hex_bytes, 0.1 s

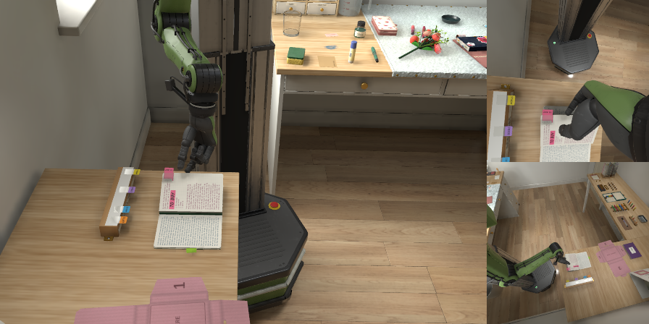R -121 754 988, -36 66 -65, 36 75 56, 12, tips 15 27 124, 15 65 125, 6 44 75, -10 40 66. Base. Camera 827, 2 60 80, 100 -3 0

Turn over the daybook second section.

7CD76F7E58267E17EADF2800800800800800800800800800800800800800800800
